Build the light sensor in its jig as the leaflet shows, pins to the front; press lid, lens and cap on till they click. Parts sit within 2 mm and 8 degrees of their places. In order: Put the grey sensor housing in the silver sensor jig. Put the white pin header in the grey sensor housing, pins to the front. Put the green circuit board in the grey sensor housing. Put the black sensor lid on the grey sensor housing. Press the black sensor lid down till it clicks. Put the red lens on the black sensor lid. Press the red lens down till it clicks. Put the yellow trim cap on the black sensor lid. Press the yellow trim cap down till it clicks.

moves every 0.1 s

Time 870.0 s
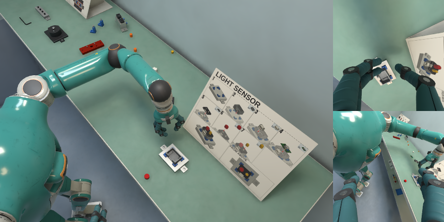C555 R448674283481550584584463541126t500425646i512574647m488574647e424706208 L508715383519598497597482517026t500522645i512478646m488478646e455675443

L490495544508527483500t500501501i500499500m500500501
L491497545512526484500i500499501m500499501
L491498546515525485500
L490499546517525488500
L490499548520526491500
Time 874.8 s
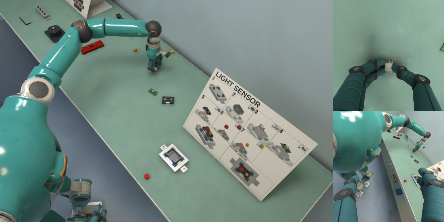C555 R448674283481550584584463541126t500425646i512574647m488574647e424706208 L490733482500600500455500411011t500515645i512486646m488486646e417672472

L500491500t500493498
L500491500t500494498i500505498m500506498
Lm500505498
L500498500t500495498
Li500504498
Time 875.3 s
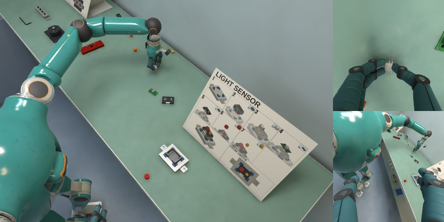C555 R448674283481550584584463541126t500425646i512574647m488574647e424706208 L490730482500600500455500411012t500515645i512486646m488486646e417671472

Li500504499m500504499
L501499500
L501492497500495500500t500494498
L501484491500488499500m500505498
L503477478502481496500t500495498
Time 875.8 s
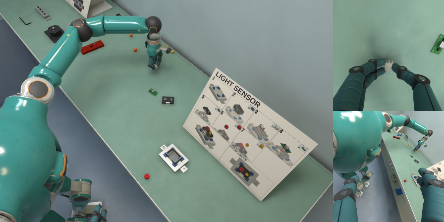C555 R448674283481550584584463541126t500425646i512574647m488574647e424706208 L491726480501600500463500407012t500515645i512486647m488486647e416670472

L504475465503475494500
L505478457503471490500t500496499m500504499
L506484453503470486500
L506488452501470483500
L505490452499472481500i500503499
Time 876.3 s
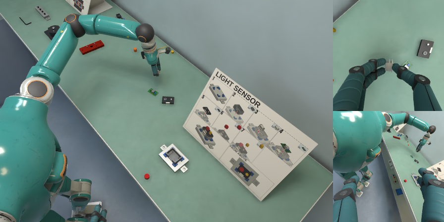C555 R448674283481550584584463541126t500425646i512574647m488574647e424706208 L494716458519598510514507401012t500516645i512486647m488486647e411665473

L505492452496472480500t500497499i500502499m500503499
L506494451493472480500m500502499
L506496450488473481500t500498499e508500497
L507496448485474483500i500502499e514502496
L507497448481473487500t500497499
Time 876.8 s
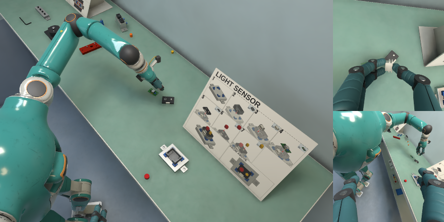C555 R448674283481551584584463541126t500425646i512574647m488574647e425706208 L497712431546588512558480421013t500516645i512486646m488486646e414665472

L507498447478473492500t500495498i500503499m500503499
L508498447477473498500t500494498i500504499m500504499
L509499448478473504500t500494498
L509501449479473510500t500494498i500505498m500505498
L509501450481474513500
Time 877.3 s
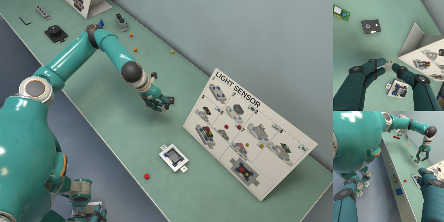C555 R448674283481551584584463541126t500425646i512574647m488574647e425706208 L501712403543590501587459472012t500515645i512486646m488486647e435672463

L508502451485474516500t500495498e546505461
L508503452489473518500i500504499
L509505452492472518500
L508507453494472518500t500494498
L508509452497471516500
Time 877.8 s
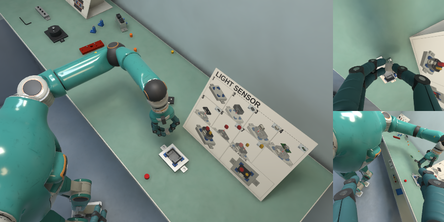C555 R448674283481551584584463541126t500425646i512574647m488574647e425706208 L505714376512599495596489526012t500515645i512486646m488487646e457675439

L508511453499472513500
L506514459500475509500
L505516469501479505500
L503514482501485502500
L501511492500491501500
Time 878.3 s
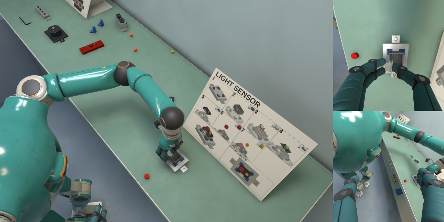C555 R448674283481551584584463541126t500425646i512574647m488574647e425706208 L508721357498600498578503563012t500515645i512486646m488487646e466678418

L501506498500495500500t500495499m500504499
L501503499
hold
Lt500496499i500503499m500504499
Lt500497499i500502499m500503499
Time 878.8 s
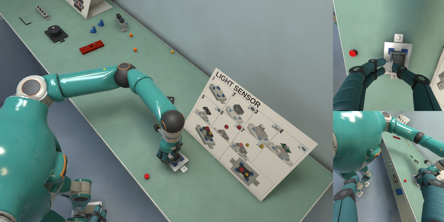C555 R448674283481550584584463541126t500425646i512574647m488574647e425706208 L508723357498600498575503566012t500516646i512486646m488486647e467679417

Lt500498499m500502499
Li500501499
Lt500499499m500501499
Lt500498499i500501500
Lt500495498i500503499m500503499
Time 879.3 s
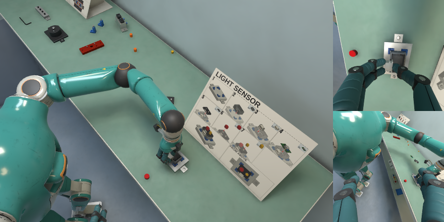C555 R448674283481550584584463541126t500425646i512574647m488574647e425706208 L508723357498600498575503566013t500516645i512486646m488486646e467679417

Lt500492497i500505498m500506498
L500501500503500501500t500491497i500507498m500507498
L500502499507500502500
L499502498506500502500
L500502499503500501500t500493497i500506498e501493495
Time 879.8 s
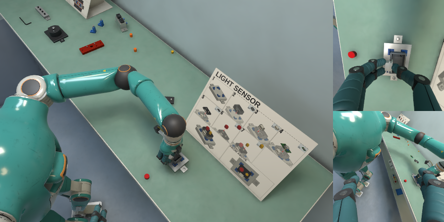C555 R448674283481550584584463541126t500425646i512574647m488574647e425706208 L508724356496600504575501567011t500515645i512486646m488486646e467678413

L500502501t500494498i500505498m500505498e500491499
L500502501t500495498i500504498e500493500
L501502499t500496499i500504499m500504499
L501502499i500503499
L500501499500500499500
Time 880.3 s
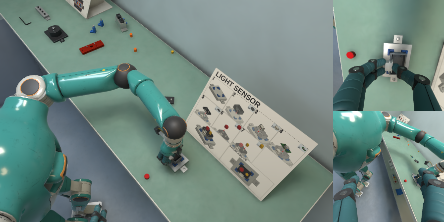C555 R448674283481550584584463541126t500425646i512574647m488574647e424706208 L508725356495600505575500567012t500516646i512486646m488486646e467675413

L499502500499500498500
L499503501496500496500t500496498m500503499
L499504502494500495500t500497499i500502500
L499503502496500497500m500502499
hold
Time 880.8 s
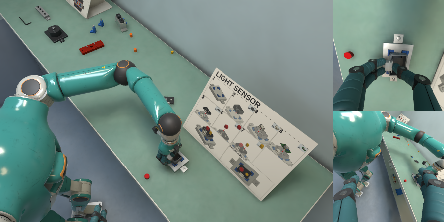C555 R448674283481550584584463541126t500425646i512574647m488574647e424706208 L508726357501600499575500567013t500516646i512486647m488486647e466677419

Lt500497499
Lt500498499i500502499
hold
L500502500
L500503500t500496499
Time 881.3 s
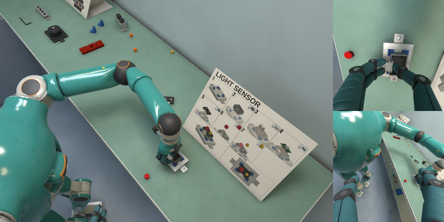C555 R448674283481550584584463541126t500425646i512574647m488574647e424706208 L508727357501600499575500567013t500516645i512486647m488486646e466677419

L500504500t500495498i500503499m500504499
L500504500t500494498i500504499
L500504500
Lt500496499i500503499m500503499
L500501500t500499500i500501500m500501500
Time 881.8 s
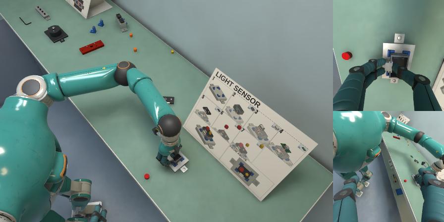C555 R448674283481550584584463541126t500425646i512574647m488574647e424706208 L508728357501600499575500567012t500515645i512486647m488486647e466678419

Lt500501500i500499500m500499500
Lt500502500i500497500m500498500
Lt500504500i500496500m500496500
Li500496500
Li500497500m500497500
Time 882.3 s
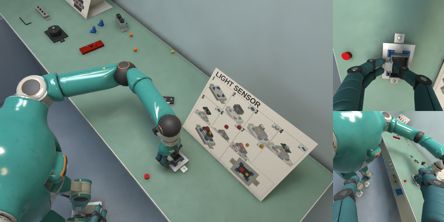C555 R448674283481550584584463541126t500425646i512574647m488574647e425706208 L508729357501600499575500567020t500519646i512483647m488483647e466678419

Lm500498500
L500499500
L500491500
L500483500
L500483500
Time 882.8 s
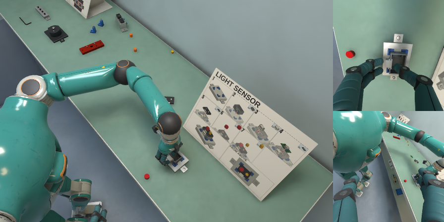C555 R448674283481550584584463541126t500425646i512574647m488574647e425706208 L508724357501600499575500567022t500520646i512481647m488481647e466676418

L500488500
L500493500
L500496500
hold
hold
L500500500
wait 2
Lt500503501i500497501m500497501
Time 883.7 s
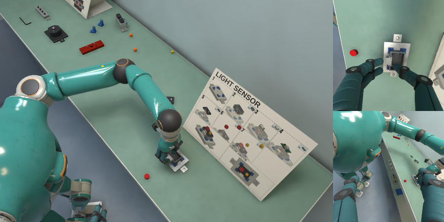C555 R448674283481550584584463541126t500425646i512574647m488574647e424706208 L508721357501600499575500567022t500520646i512481647m488481647e466674418

Lt500516505i500484504m500484504
Lt500531505i500465504m500465504
Lt500545500i500458500m500458500
Lt500539496i500461496m500461496
Li500475495m500475495
